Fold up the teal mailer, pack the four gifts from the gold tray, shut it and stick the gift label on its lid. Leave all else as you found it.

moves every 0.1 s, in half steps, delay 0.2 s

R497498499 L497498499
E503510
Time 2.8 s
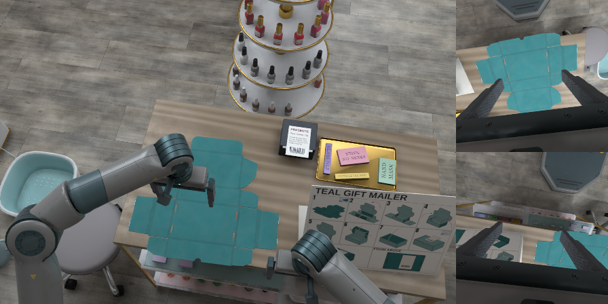C562 R538780307500600500401500515128e592731245 L466769358500600500401500515128e392718319

E512536
E523569
E531594
E534602
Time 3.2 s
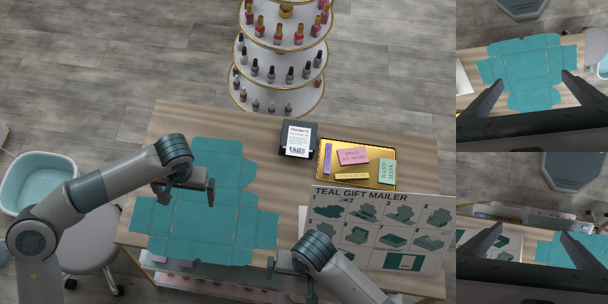C562 R538780307500600500401500515128e592731245 L466769358500600500401500515128e392718319

E529587
E519556
hold
hold
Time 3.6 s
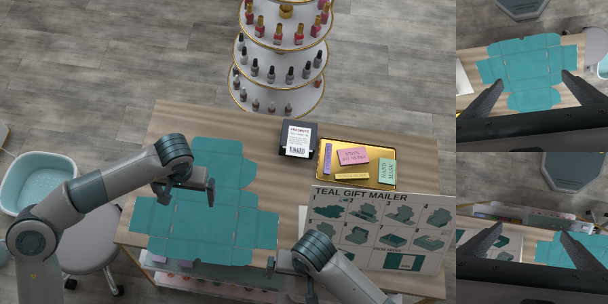C562 R538780307500600500401500515128e592731245 L466769358500600500401500515128e392718319

hold
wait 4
R498494498 L497494496
R498486498e500488502 L497486496e502492502
R498476498e500478502 L498476498e502480502
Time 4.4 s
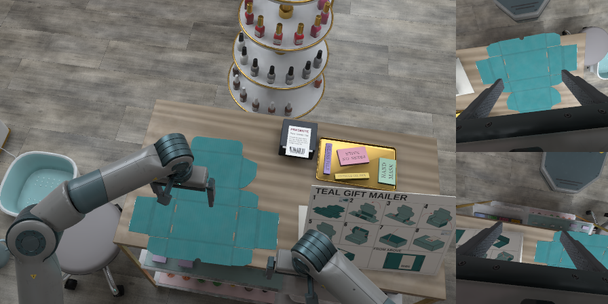C562 R538780307500600500401500515128e592731245 L466769358500600500401500515128e392718319

R497466496e501466504 L498466498e503468504
R497456496e501458504 L498458498e503460504
R498446498e501450504 L498448498e503452504
R498438498e499444504 L498438498e504446501
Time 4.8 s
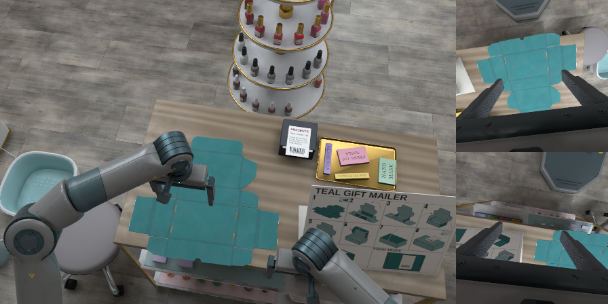C562 R538777307500600500401500515128e592728245 L466766358500600500401500515128e392715319

R498428498e497440505 L498428498e506444499
R498432498e496440503 L497432496e506444501
R498434498e496442503 L497436496e504446501
R498440498e499444504 L496442499e504448501
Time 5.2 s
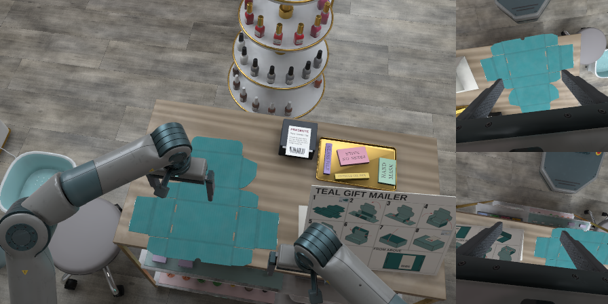C562 R538767307500600500401500515128e592719245 L466757358500600500401500515128e392706319

R498444498e499446504 L496444499e503448504
R498444498e501446504 L498444498e503448504
R498442498e501444504 L498442498e503446504
R498440498e499442504 L498440498e503446504
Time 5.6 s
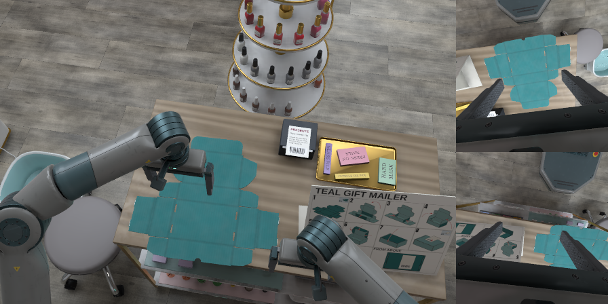C562 R538756307500600500401500515128e592708245 L466746358500600500401500515128e392695319

R498438498e498442502 L498440498e504444501
R498442498e498444502 L498442498e504446501
R497444496e501446504 L498444498e502448502
R497442496e501446504 L497442496e503448504
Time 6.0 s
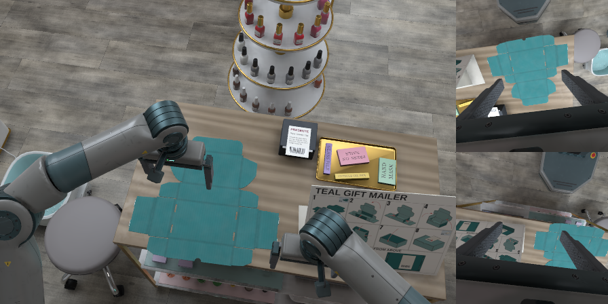C562 R538747307500600500401500515128e592698245 L466736358500600500401500515128e392686318

R498442498e501444504 L495444497e503448504
R498440498e499444504 L496442499e502446502
R496444499e499444504 L496444499e503448504
R496442499e499444504 L498442498e505448503
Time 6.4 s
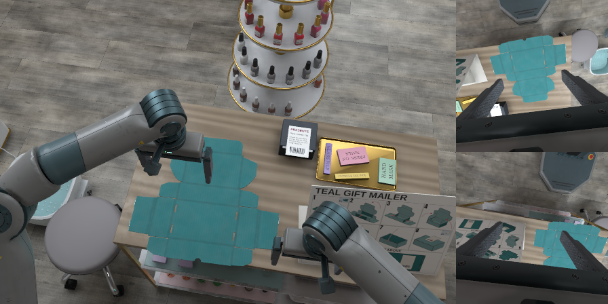C562 R538739307500600500401500515128e592691245 L466728358500600500401500515128e392679319

R498442498e499444504 L497442496e505448503
R498444498e501446504 L498444498e505448503
R497442496e499444504 L498442498e504446501
R497442496e501444504 L498442498e504446501
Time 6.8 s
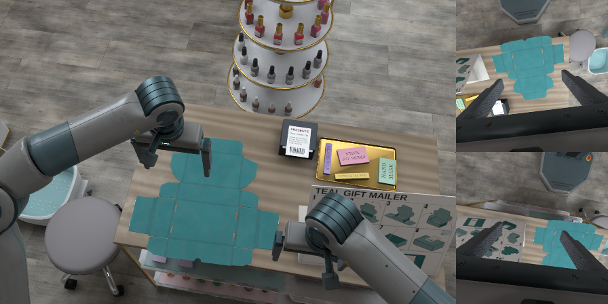C562 R538730307500600500401500515128e592682245 L466719358500600500401500515128e392670319

R497440496e499444504 L497440496e504446501
R498444498e499446504 L497444496e503448504
R496442499e499446504 L495444497e503448504
R496444499e499446504 L496444499e503448504
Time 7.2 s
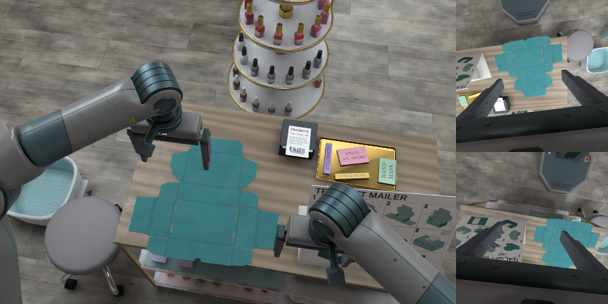C562 R538721307500600500401500515128e592673245 L466710358500600500401500515128e392660318

R496442499e499444504 L496444499e503448504
R498444498e501446504 L498444498e503448504
R497450496e501446504 L497448496e503448506
R497458496e503452504 L497456496e501452506
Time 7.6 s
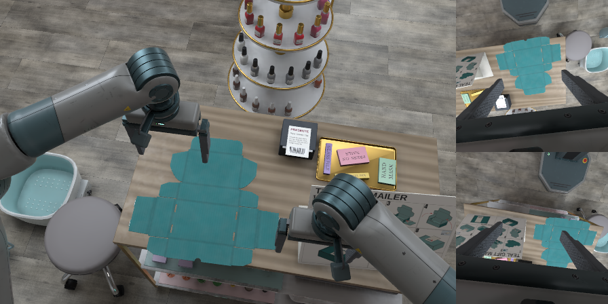C562 R538712307500600500401500515128e592664245 L466701358500600500401500515128e392651318

R497468496e503462504 L498468498e501464506
R498478498 L498478498
hold
hold
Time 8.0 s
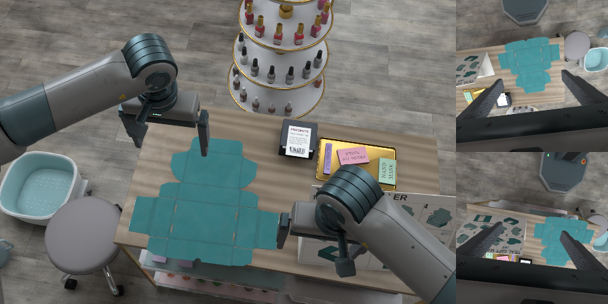C562 R538705307500600500401500515128e593656245 L466694358500600500401500515128e392643319

hold
hold
hold
L495498497 B501502499
B503510493
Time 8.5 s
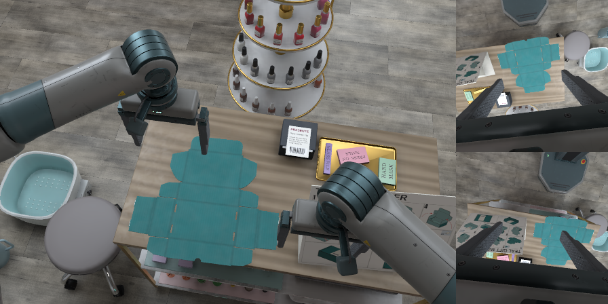C562 R538703307500600500401500515128e593655245 L466693358500600500401500515128e392642319

B506523484
B510536475
B513546468
B515554463
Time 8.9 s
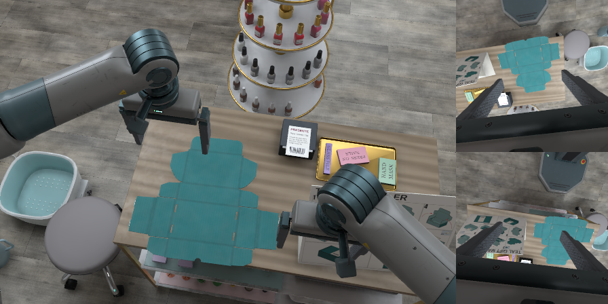C562 R537704306499600500402499518128e589655244 L466693359499600500402499518128e389642322

B517558461
B518558460
R503498497 B517555461
B514549465
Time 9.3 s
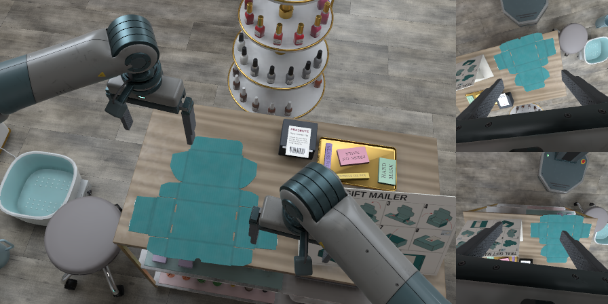C562 R521703307500600500404500529128e565655237 L457693368500600500404500529128e378642343

B512541471
B508530479
B504517488
hold
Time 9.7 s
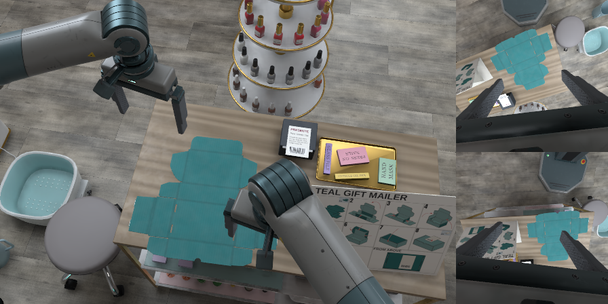C562 R512703308500600500408500538128e552655235 L455693375500600500408500538128e374642354

hold
hold
hold
hold
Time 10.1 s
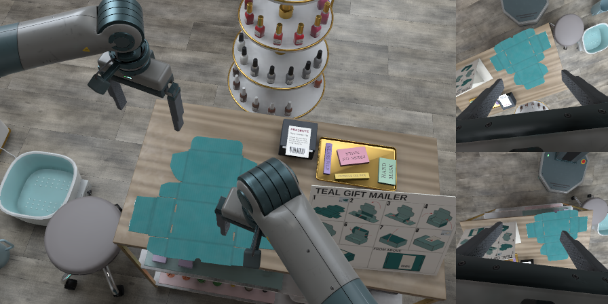C562 R511703308500600500408500540128e548655234 L454693375500600500408500540128e373642357

hold
hold
hold
hold
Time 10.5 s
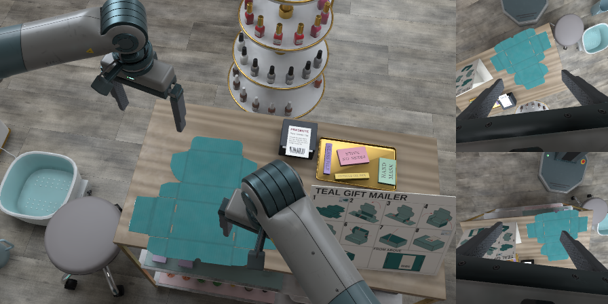C562 R511703308500600500408500540128e548654234 L454693376500600500408500540128e372642357

hold
hold
hold
L487530490500498500500
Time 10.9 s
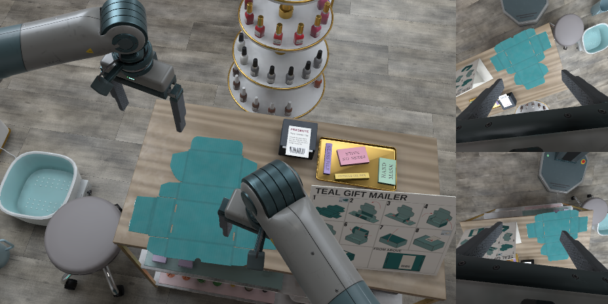C562 R511703308500600500408500540128e548655234 L455693376500600500408500540128e373642357

L479564483500494500500
L468608472500492500500e456520530
L461636465500490500500e450526535
L454656459499488498500e451530537
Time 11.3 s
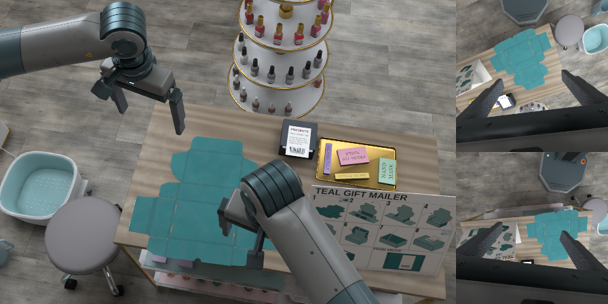C562 R511703308500600500408500540128e548655234 L453699374499600500408499538128e369643360

L451666458499486498500e458536538
L450668456499486498500e468540538
L452668455499486498500e481542537
L452668455500488500500e492544536
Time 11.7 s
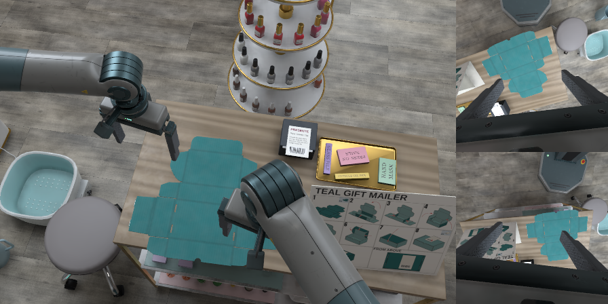C562 R511703308500600500408500540128e548655234 L447721369500600501406500533128e362646364

L452668455498488501500e503548536
L452668455497488499500e513550534
L452668455499486498500
L450666456499486498500
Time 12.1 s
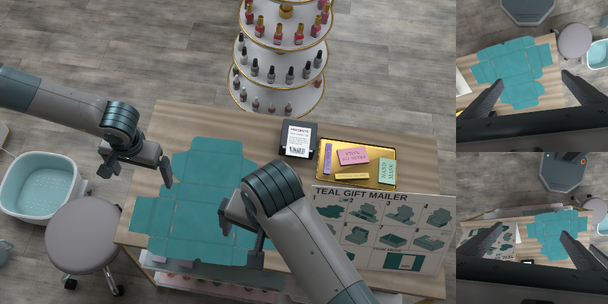C562 R511703308500600500408500540128e548655234 L440749362500600501403499526128e360653369

L453660457500488500500e540562531
L460636463500490500500e536568532
L469608470500492500500e522574536
L479566481e505562531
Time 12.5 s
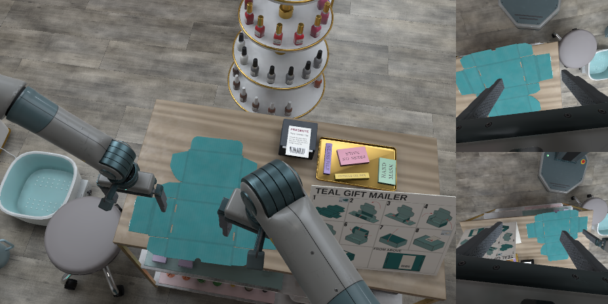C562 R511703308500600500408500540128e548655234 L432780355500600500402500517128e366664375

Le498542520
hold
L497502497
hold
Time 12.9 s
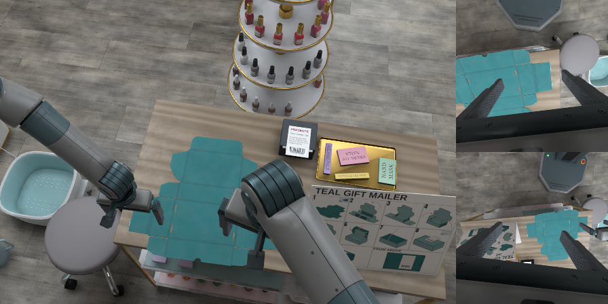C562 R511703308500600500408500540128e548655234 L429791352500600500401500515128e367671379

hold
L497498499
R498502501
R499508507
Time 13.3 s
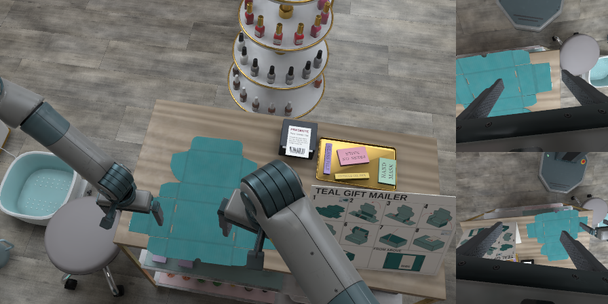C562 R511703308500600500408500540128e548655234 L429791352500600500401500514128e367672379

R501516513499498498500
R504524520e508514527
R507534525499496498500e511520535
R508544534499496498500e516526541
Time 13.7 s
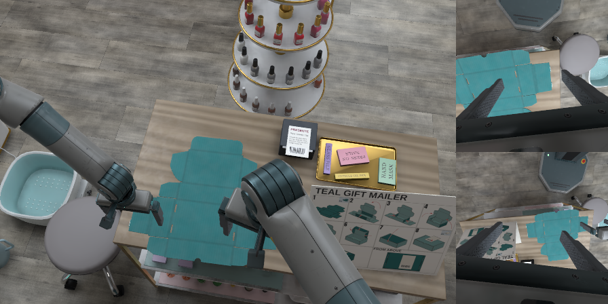C562 R511704309500600500408500540128e548655235 L429791352500600500401500514128e367672379

R510552539498496496500e516528546
R510562544498494496500e518534551
R509570546498494496500e519540553
R510580548499492498500e520546557
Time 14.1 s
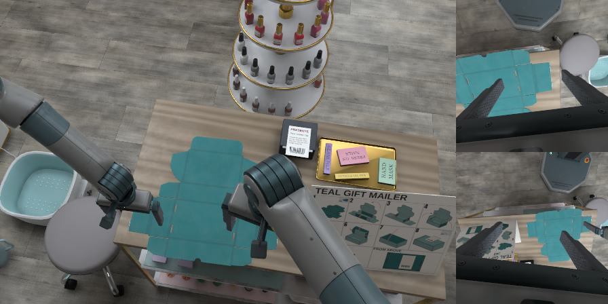C562 R513711314501600499407502538128e550659241 L429791352500600500401500514128e367672379

R508586549499492498500e520552557
R508594549501492497500e521560558
R506600550501492497500e519564559
R504606549501490497500e519570559
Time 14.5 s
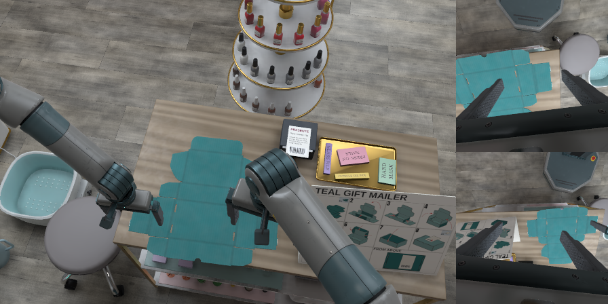C562 R515724322502600497406503534128e553665249 L429791352500600500401500514128e367672379

R500608546502490499500e518574556
R498612540500490500500e518578551
R496612537503490501500e516580546
R492612532503490501500e513582545
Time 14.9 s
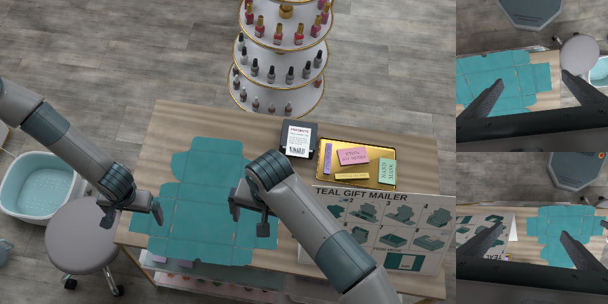C562 R516743331504600497404504529128e557679261 L429791352500600500401500514128e367672379

R489610529503490501500e511584541
R486608523501490502500e510586537
R485604520502490504500e507582532
R485596515503490503500e505578526
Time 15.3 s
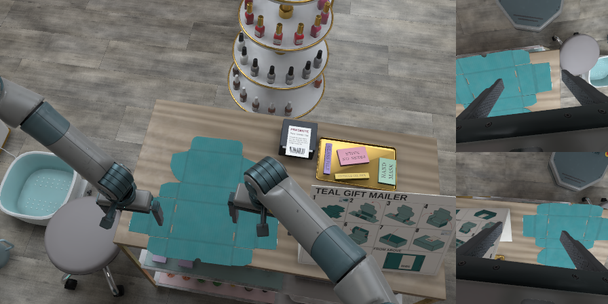C562 R516760336503600498403504524128e559689266 L429791352500600500401500514128e367672379

R484588509503492503500e505572517
R483580507503492503500e503568516
R485572505e500558515
R484562503503494501500e500550511
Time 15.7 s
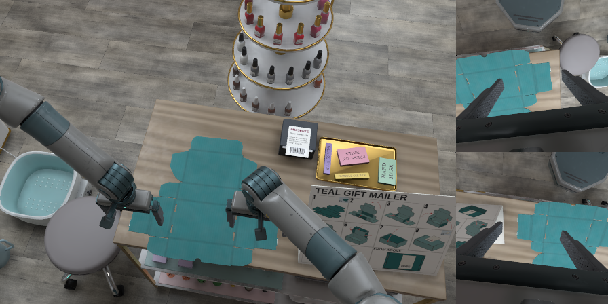C562 R514778340501600499402502518128e560704270 L429791352500600500401500514128e367672379

R486550502503496501500e500542509
R487538499e498536510
R491526500501498502500e500528504
R493516499
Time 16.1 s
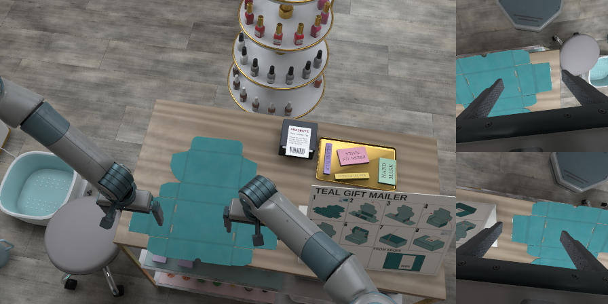C562 R512788340501600500401501515128e560711272 L429791352500600500401500514128e367672379

hold
hold
hold
hold
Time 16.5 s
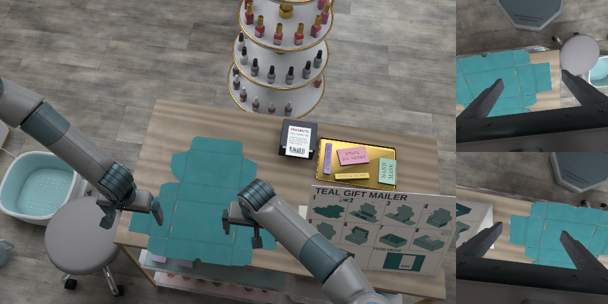C562 R511791340500600500401500514128e560713272 L429791352500600500401500514128e367672379

hold
hold
R495496498
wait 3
R483508516494524507462 L502510530499500498460e491514508
R469520535489550514500 L510522563498500496460e480538520
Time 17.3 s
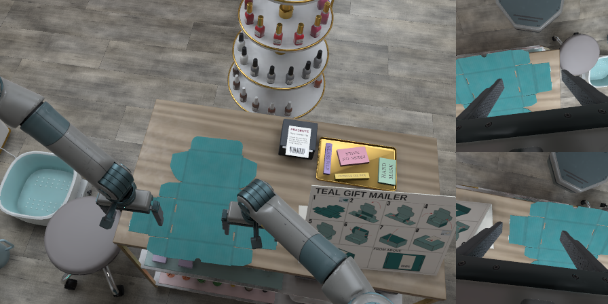C562 R511791340500600500401500514128e560713272 L429791352500600500401500514128e367672379

R459530551485570520500 L520544605498498496460e464580538
R453538558482578523500 L526564630499498494466e466602541
R452540560483582525500 L529588638499498494500e484616538
R451544558483584525500 L533604632501500493500e502614530
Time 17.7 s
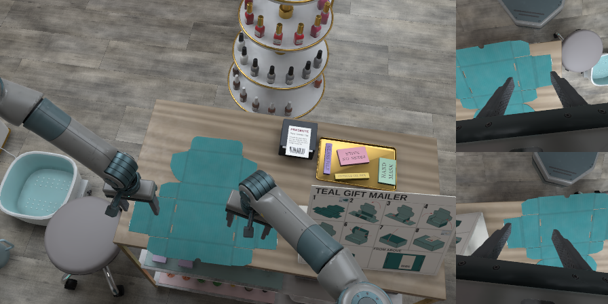C562 R505795347489599494411493545090e557717279 L432797366502600499401502514056e363682384

R453546558483584525500 L536620613501500493500e509636526
R451550558483584525500 L536628593501500493500e513644520
R442560571483580525500 L531622565e518628512
R433570586484578524500 L523604542e526600504
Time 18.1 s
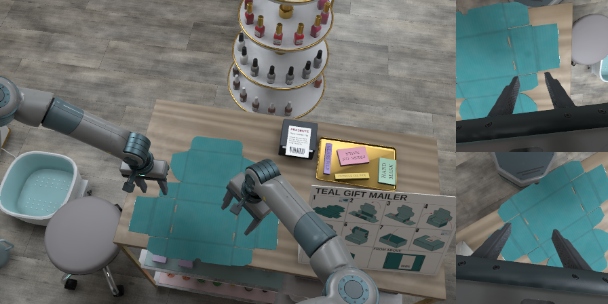C562 R499802356474596492438490578090e554722285 L437812384504600498401505514056e362696387

R425582594484578524500 L515568520e526562500
R428588590484576522500
R443590569485570520500
R462586547487560516500
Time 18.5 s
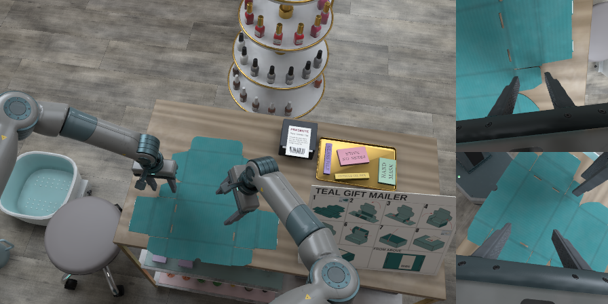C562 R488814370459591498480493598090e549731293 L441828391506600498401506514056e366713389

R478576525494540511500
R491566510
R494556501
R494548496
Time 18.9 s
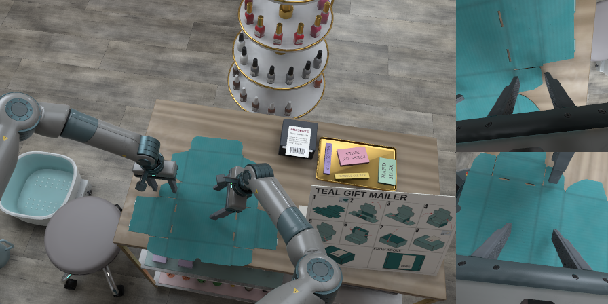C562 R482828377451587505511500599090e543743297 L441829391506600499401506514056e366714389

R492538492
R492538492
R492538492499500498500
hold
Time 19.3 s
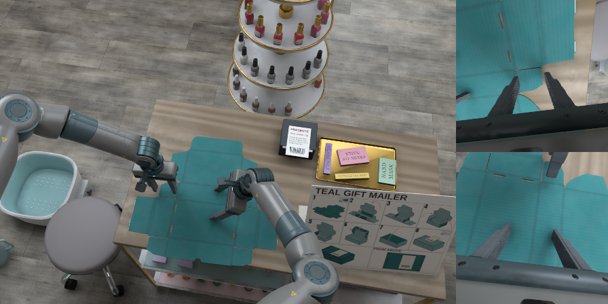C562 R482831378450586507513500599090e542746297 L441829390506600499401506514056e366714389

hold
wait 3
L500498504
hold
hold
